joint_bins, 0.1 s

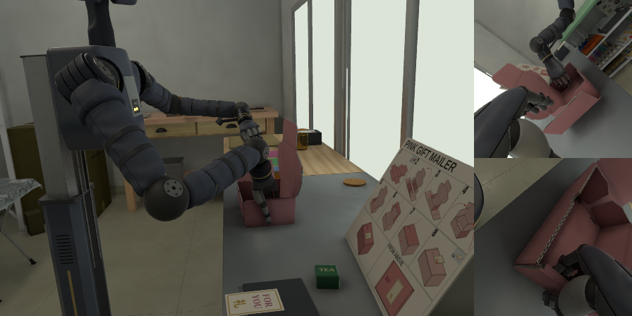R joints 34 27 -50 99 47 -78 -45, 486 -91 21, 22 -29 -93, 2 96 -30, 10, tips 15 37 123, 21 61 124, 4 63 124, -13 60 121, -28 63 109. L joints 28 67 -37 93 128 -65 -94, 472 282 147, 21 -37 -91, 3 93 -37, 96, tips 15 8 124, 21 -102 125, 4 -103 126, -12 -104 121, -28 -103 103. Torso joints 739. Base. Camera 380 -1100 442, 3 97 -22, 100 -4 -6

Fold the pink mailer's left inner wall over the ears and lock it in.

128 128 128 128 128 128 128 21 128 128 128 128 128 128 128 128 128 128 128 128 128 128 128 125 126 129 122 131 125 121 222 128 123 129 128 130 128 128 128 128 128 130 128 128 129 129 128 128 128 128
